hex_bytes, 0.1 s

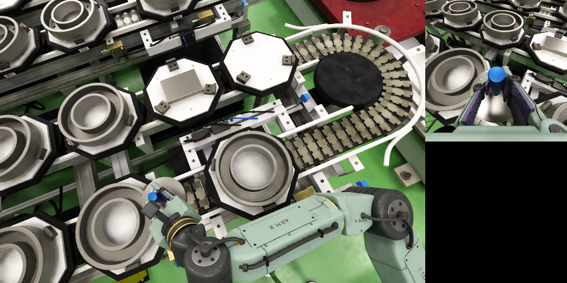R -167 512 39, -58 65 49, 64 -2 77, 20. Camera 1575, -5 94 33, 100 5 0

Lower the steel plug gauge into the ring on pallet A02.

85E70586A82D7F17E9FF3
